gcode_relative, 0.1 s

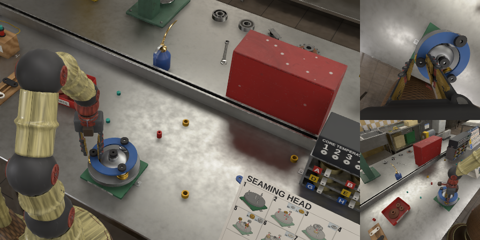R 350 226 120, 0 0 -100, 71 -70 0, 38. Base. Camera -287 -689 1467, 52 43 -73, 68 -73 5

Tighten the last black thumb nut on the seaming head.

G91 G1 X-0.2 Y-1.3 Z0.5 A-0.2 B0.0 C6.3 S37.6
